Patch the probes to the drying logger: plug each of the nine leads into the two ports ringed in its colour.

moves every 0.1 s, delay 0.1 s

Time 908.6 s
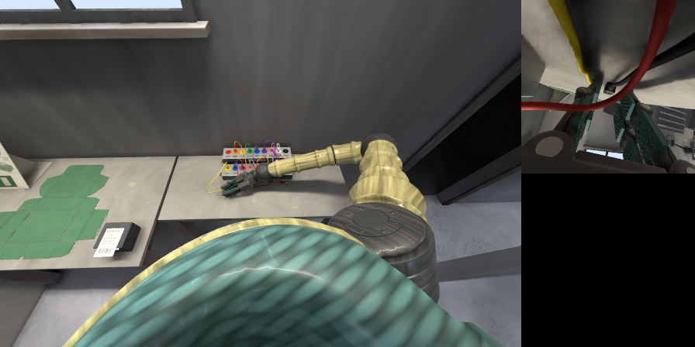C554 R454704362414547478525500403029e611623363 E470554

R500500500
hold
R501498500
R506485499501499499500
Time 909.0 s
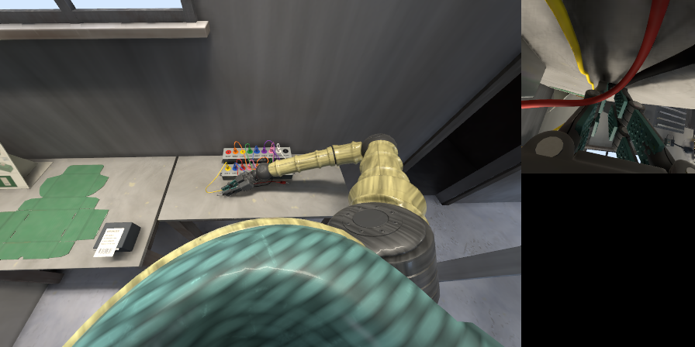C554 R455704362414547478525500403013e611623363 E470554

R513472499503498497500
R521470499505496494500
R526477498507495492500
R530480498508494491500
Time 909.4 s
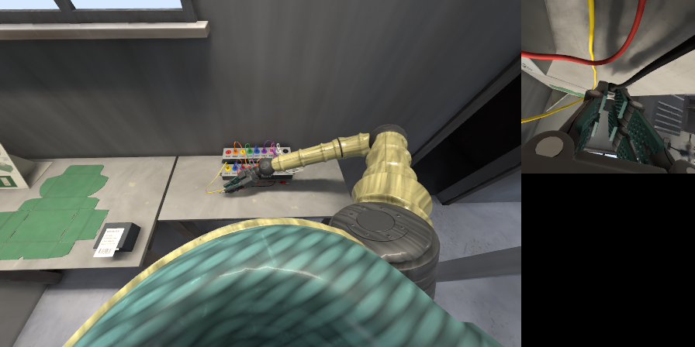C554 R460695362417551478528503404013e615612365 E470554

R536482498509493489500
R543484498511492488500
R547486498512491487500
R548488497512491486500
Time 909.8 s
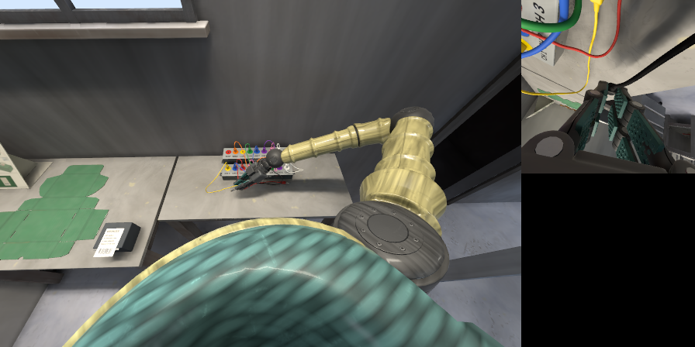C554 R476687361428566479538512408013e625594362 E470554

R549490498512491486500e531483475
R548491499511492487500
R548491501511492487500
R548489503512492486500
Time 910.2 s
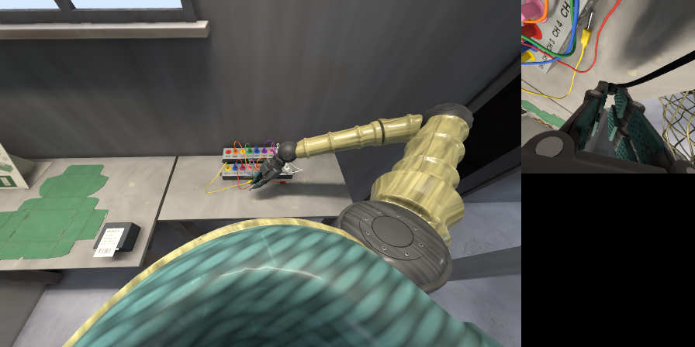C554 R497682361445582484552519416013e638586352 E470554

R547487505512492486500
R546485509512491486500
R542483515512491487500
R537480522512492487500
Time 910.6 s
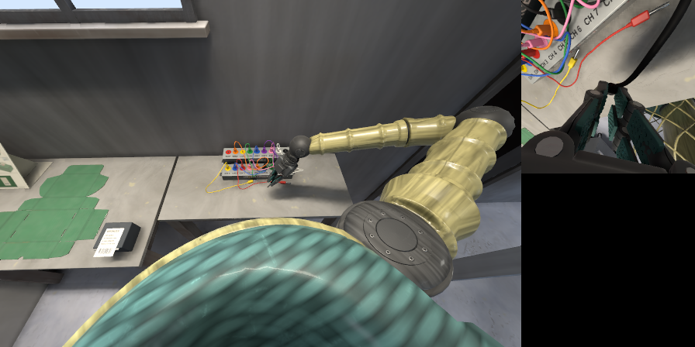C554 R518677363463593494565522427013e648581340 E470554

R529476529512492486500
R522475535512492486500
R516477540512492486500
R511481544512492486500
